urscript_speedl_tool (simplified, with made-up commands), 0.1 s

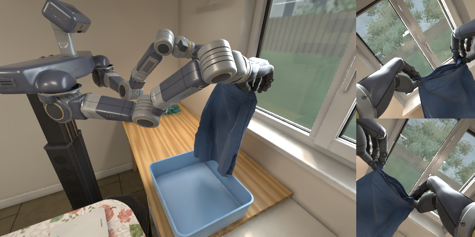R 230 152 503, 41 80 43, 66 -59 46, 0, tips 16 36 124, 22 52 126, 6 50 126, -12 47 122, -28 49 109. L 167 127 641, 59 80 3, -79 59 -19, 0, tips 14 -39 125, 24 -51 126, 7 -52 127, -12 -47 121, -28 -49 109. Base. Camera 1542, 0 46 89, 100 0 0

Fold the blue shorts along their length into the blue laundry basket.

right: speedl(in_tool([0.000, 0.000, 0.000, 0.00, 0.00, 0.00]), a=5)
right: rq_move(255)
right: set_thumb([0.000, 0.000, 0.000])
right: set_index([0.000, 0.000, 0.000])
right: set_middle([0.000, 0.000, 0.000])
right: set_ring([0.000, 0.000, 0.000])
right: set_little([0.000, 0.000, 0.000])
left: speedl(in_tool([0.000, 0.000, 0.000, 0.00, 0.00, 0.00]), a=5)
left: rq_move(254)
left: set_thumb([0.000, 0.000, 0.000])
left: set_index([0.000, 0.000, 0.000])
left: set_middle([0.000, 0.000, 0.000])
left: set_ring([0.000, 0.000, 0.000])
left: set_little([0.000, 0.000, 0.000])
set_base([0.000, 0.000, 0.00])
